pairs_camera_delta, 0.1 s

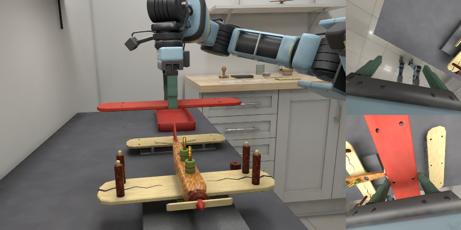R -6 -34 645, 3 98 22, -13 -21 97, 74. L 222 38 190, 3 97 23, -36 -20 91, 110. Base. Camera 288, -3 -97 -22

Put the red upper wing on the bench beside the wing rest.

R: position x=-3 y=+33 z=+44 rotation rx=+0.2 ry=+0.0 rz=+0.0 grip=-6 | L: position x=+0 y=+0 z=+0
